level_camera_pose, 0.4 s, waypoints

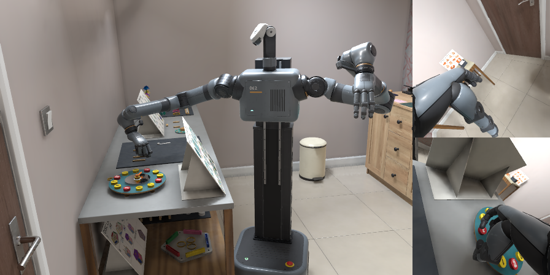R -357 654 1787, 0 100 0, 68 0 -73, 14, tips 18 25 107, 26 68 109, 6 44 75, -13 40 66. L 537 345 1321, 0 100 0, 28 0 96, 96, tips 17 13 122, 29 -106 123, 6 -107 125, -18 -107 121. Base. Camera 736, -2 30 95, 100 5 0
R411664697500600500568500427014t500500500i500500500m500500500r500500500 L634586580500600500528500596096t500500500i500500500m500500500r500500500 B500500500

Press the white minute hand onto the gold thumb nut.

R412666730500600500529500404014 L634586581500600500528500596096
